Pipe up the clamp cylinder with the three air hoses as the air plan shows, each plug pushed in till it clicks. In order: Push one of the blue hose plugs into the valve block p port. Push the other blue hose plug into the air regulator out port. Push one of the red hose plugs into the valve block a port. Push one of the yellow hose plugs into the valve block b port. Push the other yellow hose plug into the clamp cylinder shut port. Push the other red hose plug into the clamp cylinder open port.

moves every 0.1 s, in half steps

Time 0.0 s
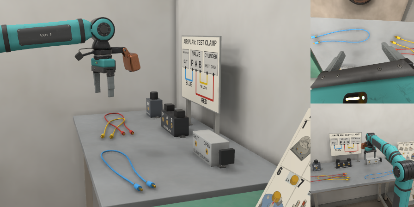C511 R452553585500600500448500585110

R498498499
E499510
E497535
E495569
E493599
E492613
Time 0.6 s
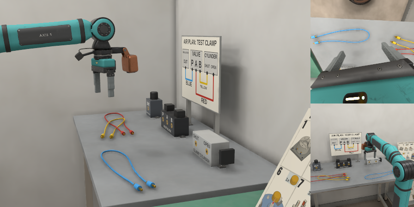C511 R452553585500600500448500585110

E492605
E494577
hold
hold
hold
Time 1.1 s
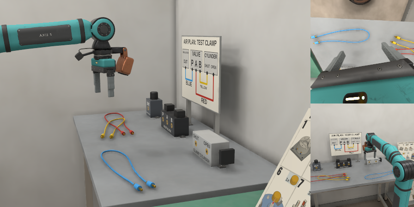C511 R452553585500600500448500585110

hold
hold
hold
R499498497501502498460
R506504487502510497460
R516514470505522491460
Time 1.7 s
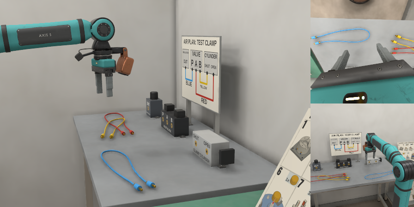C511 R453553584501600501451500587072

R531526447507538483460
R547536426508552477465
R560546404507568470500
R571554390506578466500
R575558377502584461500
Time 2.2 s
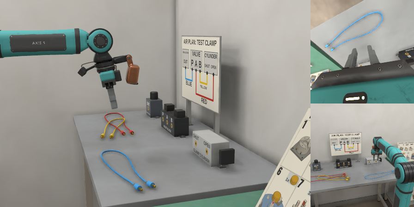C511 R463561569518598502487500599032

R575558372497584459500
R574560372492584460500
R570562372487584461500
R566570373483582465500
R563578378479578470500
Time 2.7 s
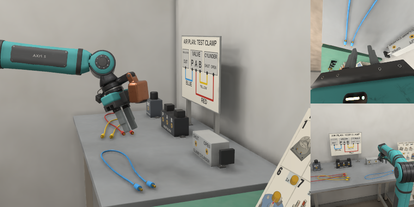C511 R481577538540588475554499584032

R555582389478570473500
R547582402479562478500
R536574420480550483500
R527564435484540488500
R519548454486530492500
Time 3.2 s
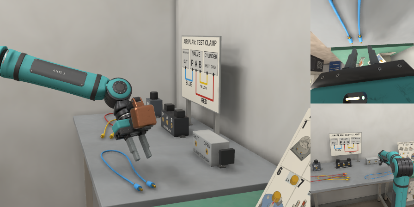C511 R490594519535578449583499556032

R512532469490520493500
R506516483492512497500
hold
hold
hold
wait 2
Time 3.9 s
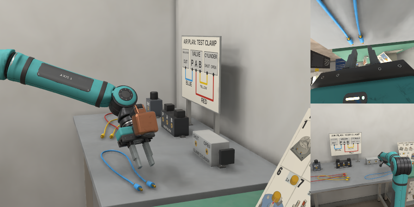C511 R491597516533576443587500550032

R495496501
R495494501
hold
hold
hold
R500510496
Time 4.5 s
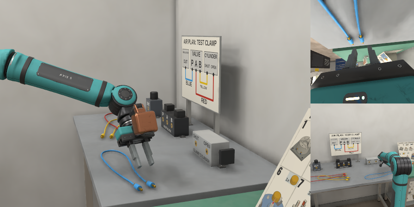C511 R491597516533576443587500550032

R503524490
R509540484
R510546483
R509544484
R506538485501500498500
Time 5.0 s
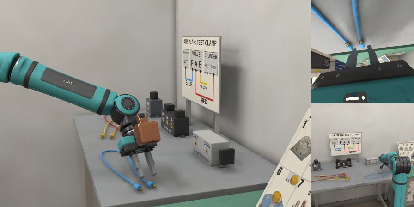C511 R493605513532576443587500550032

R504528489
R502520492
R500510496
hold
hold
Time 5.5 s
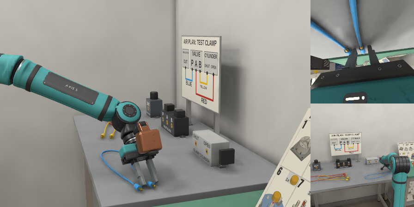C511 R494609512533576443587500550032

hold
R499496502500500500468
hold
hold
R497498501
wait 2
R498480508
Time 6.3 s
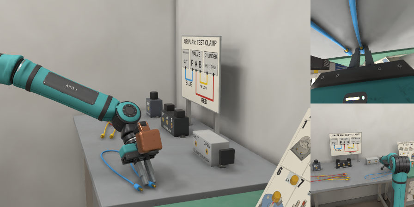C511 R494609512533576443587500550015

R497460517
R496432539500496500500
R493416561502492501500
R491416594502484501500
R490428622502476501500
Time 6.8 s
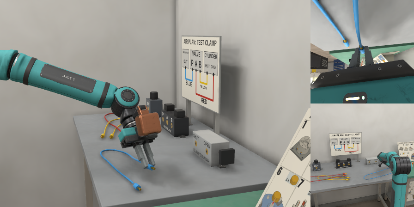C511 R494597521535576445585500553015

R489456645502470501500
R487478656503464502500
R488492662505462504500
R485498663506460502500
R486500663506460503500
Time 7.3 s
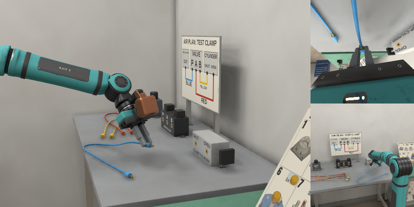C511 R492591554546577456568500573015

R485500662504458502500
R485500663503458503500
R486500664502458503500
R486500663503460505500
R486500664505460504500
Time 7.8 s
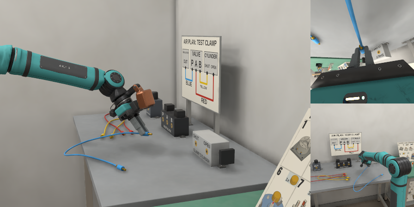C511 R489591590555579473543501590015

R483500663504460505500
R483500665503458503500
R484500664503460503500
R485500664503460503500
R483500663503460504500
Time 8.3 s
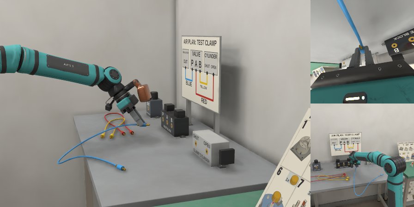C511 R485591625558581491515500599015

R482500663503458504500
R483500662502458504500
R485502661502460504500
R495508654502462504500
R507516641502466504500
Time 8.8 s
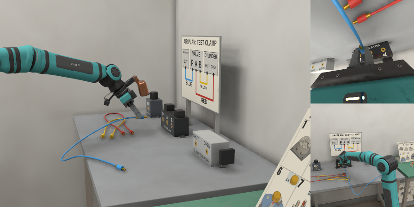C511 R482592660556583508485500599015

R524528611502474502500
R537536577502484500500
R539536543502492500500
R534528519
R521516506
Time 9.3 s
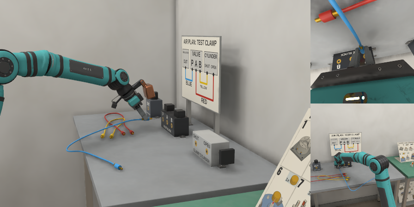C511 R488599678553583515473500596015

hold
hold
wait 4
R501496496
hold
hold
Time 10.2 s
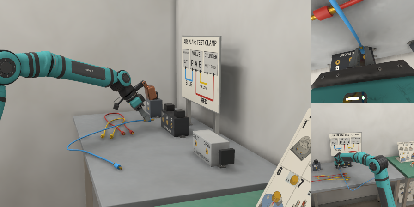C511 R490600678553583515473500596015

hold
R516500502
R531500509499500498500
R544502513
R544500513
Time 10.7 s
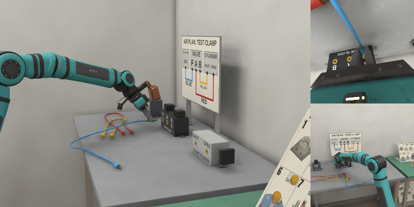C511 R495601679554583515473501596015

R535496508
R527496506
R520496504
R518496503
R520496504
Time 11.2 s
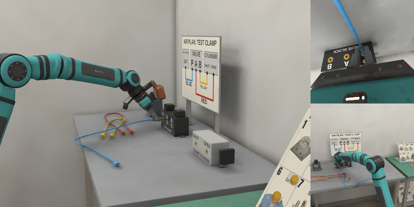C511 R501600681554583515473501596015

R524496505
R524496505
R524496505
R520496504
R520498504
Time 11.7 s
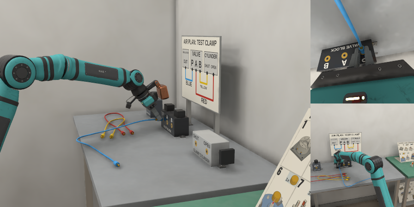C511 R505600682553584514473501596015

hold
hold
R502496499
R495496496
hold
R495496495
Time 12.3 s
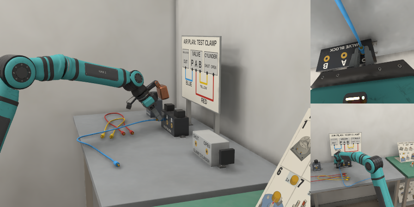C511 R505600682554583515473500596015

hold
hold
R497496495500500500517
hold
hold
hold
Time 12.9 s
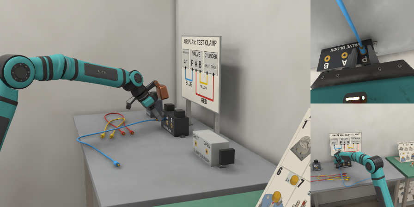C511 R504600682554583515472500596032

hold
hold
R487482494
R474468488
R454446470500506500500
R444438449501514498500
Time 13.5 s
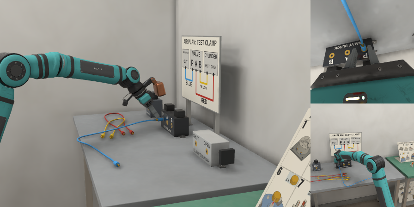C511 R499595679554583514474500597032

R439444412501526498500
R441456382501538496500
R449476356501548496500
R455488345501552496500
R458498342498554496500
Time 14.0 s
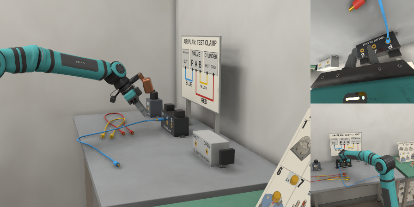C511 R489588656559581500500500600032

R459500340498556496500
R457500341498556496500
R457498341497556496500
R456498342497556495500
R456500342496556495500
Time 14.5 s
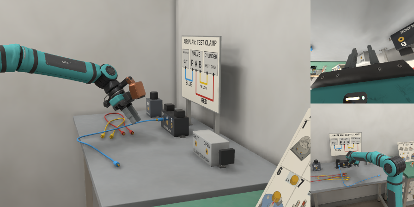C511 R479588618556579474544499590032

R454500341496556495500
R454500340495556498500
R454502341494558499500
R452504344493556498500
R455510354494554497500
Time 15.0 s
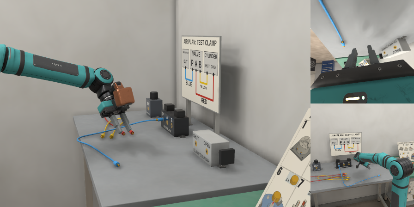C511 R469589584542576451576499564032

R457518366494548497500
R465528389496542499500
R471534411496532499500
R478532439497524501500
R485526459497516501500
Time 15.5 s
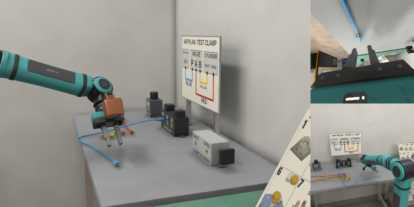C511 R462595563528575440591500542032

R493516479
hold
hold
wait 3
R497496501
hold
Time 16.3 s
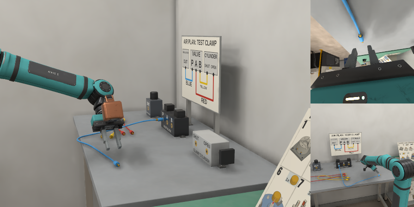C511 R462597562526575439592500540032

R497498501
hold
hold
R500510496
R501524492
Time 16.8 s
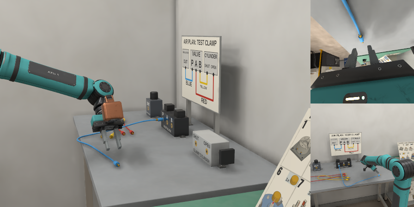C511 R462598562526575439592500540032

R504538486498500499500
R505544485
R505542485
R504536486
R503528488
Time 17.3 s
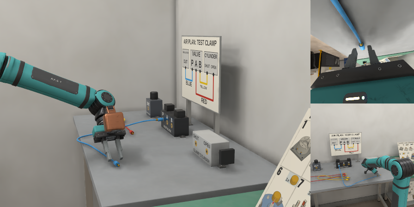C511 R463607559527574438592500540032

R501520492
hold
R499504497
hold
R498498499501500498468
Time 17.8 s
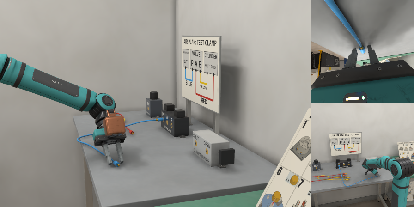C511 R464609558527574438592500540032

hold
hold
R498498499
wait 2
R499480506
R499460517
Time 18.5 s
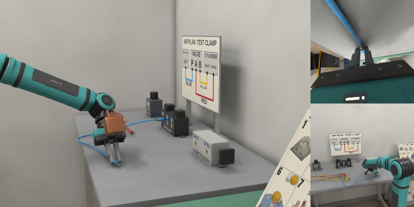C511 R464608558527574438592500540014

R499430541500498500500
R500416565500492500500
R500418600499484502500
R499434627500476500500
R501460649502468501500
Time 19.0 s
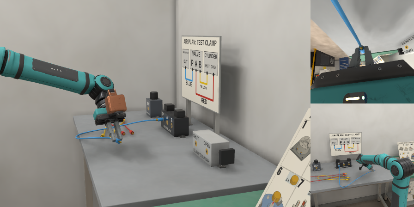C511 R464592577533574441587500549014

R500482661502464501500
R500496665503460502500
R499500666503460502500
R499500666503460502500
R499502666503460503500
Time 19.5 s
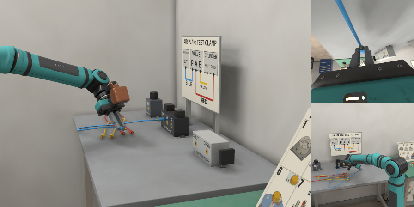C511 R464591613547575453570501572014

R500502667504460501500
R498502667504460502500
R498502666504460502500
R497500667502458503500
R499500666502458503500
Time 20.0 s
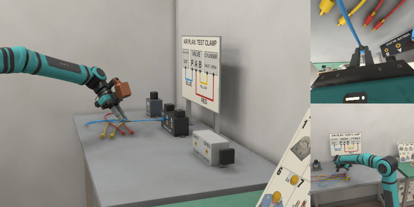C511 R464592649557576470545501589014

R498500666503458501500
R499502666503460501500
R496502667503460501500
R496502668503460503500
R497500666503460503500
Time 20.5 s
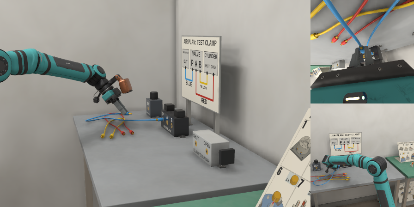C511 R463592686562578488517501598014

R497498666503460504500
R498500666502460502500
R496500667502458502500
R496502664502460502500
R504506658502462502500
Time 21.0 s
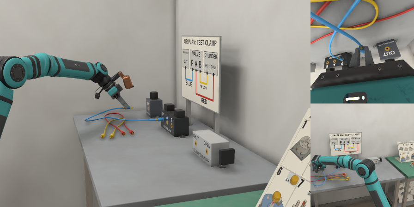C511 R462593723561579506488502599014

R514516644502466502500
R531528614502474500500
R543536580502482500500
R544536546
R537528523
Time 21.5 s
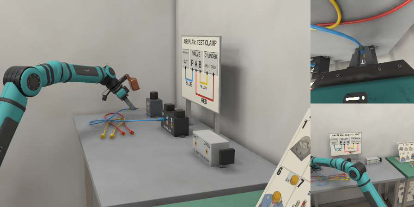C511 R470600743558580516472501596014

R521516506
hold
hold
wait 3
R501496496
hold
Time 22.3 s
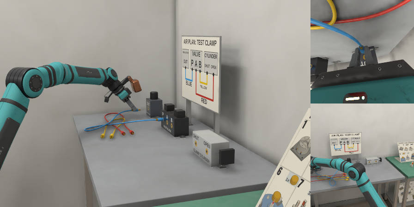C511 R472601744559579516472501596014

hold
R501496496
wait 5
R512492503502498499500
R524488509504498499500
R538488513
